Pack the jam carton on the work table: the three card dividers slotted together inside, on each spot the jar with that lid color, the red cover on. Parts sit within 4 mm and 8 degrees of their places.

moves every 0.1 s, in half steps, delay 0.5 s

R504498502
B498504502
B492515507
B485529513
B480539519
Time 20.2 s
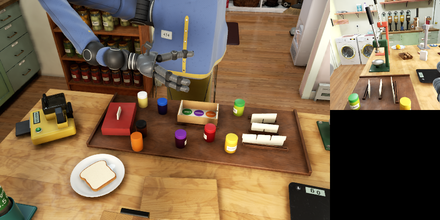C538 R515630473598511486485514402152t500408677i515590678m485590678e365571563

B477544521
B477545521
B479540519
B484530515
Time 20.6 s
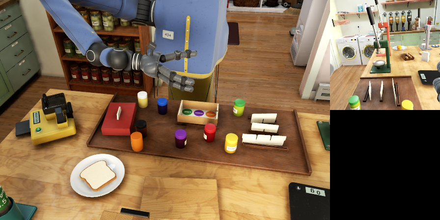C538 R525630474599510488487514402152t500408677i515590678m485590678e375571560

B491518509
hold
hold
hold
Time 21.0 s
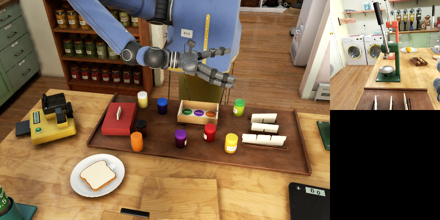C538 R559629479599511494493514401152t500408677i515590678m485590678e401571555

hold
hold
hold
hold
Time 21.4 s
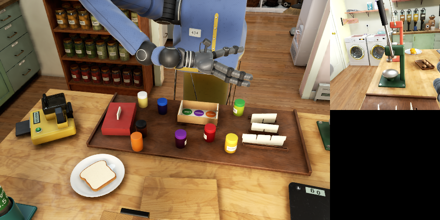C538 R565630479599511496494514401152t500408677i515590678m485590678e407571553

hold
R507504499512502504500t500508500i500492500m500492500
R513510496525504508500t500512500i500488500m500488500e496514495
R514514494532504512500t500511500i500489500m500489500e489524495
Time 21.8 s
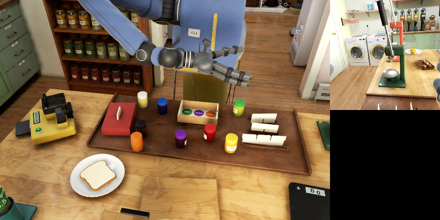C538 R566629480599511496494514401152t500408677i515590678m485590678e407571553

R511516492534506513500t500509499i500490499m500490499
R511514492535508511500t500507500i500489500m500489500
R514514494533508510500t500506500i500489500m500489500
R515516492532508512500t500506500i500488500m500488500
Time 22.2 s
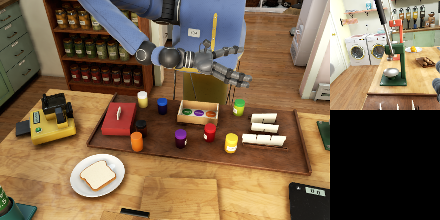C538 R567631479599514496493523403145t500415677i515583679m485583679e407572553

R515516492534508513500t500507500i500489500m500489500
R514514494534510513500t500507500i500489500m500489500
R513514493532512512500t500508500i500489500m500489500e520486492
R513516493530512511500t500508500i500488500m500488500
